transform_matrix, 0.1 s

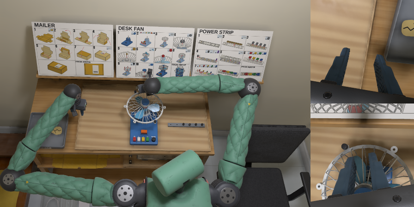R 664 153 279, 50 13 -86, 26 -97 0, 21. L 543 531 199, 0 0 -100, 10 100 0, 40. Camera -361 220 1762, 53 -7 -85, -2 -100 7
right matrix: 0.827 0.257 0.499 0.664 0.220 -0.966 0.133 0.153 0.517 0.000 -0.856 0.279; gripper: 0.021
left matrix: -0.995 0.100 0.002 0.543 0.100 0.995 0.003 0.531 -0.002 0.003 -1.000 0.199; gripper: 0.040

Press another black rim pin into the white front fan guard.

right matrix: 0.848 0.176 0.500 0.644 0.150 -0.984 0.093 0.109 0.509 -0.004 -0.861 0.281
left matrix: -0.995 0.099 0.002 0.542 0.099 0.995 0.003 0.531 -0.001 0.003 -1.000 0.199
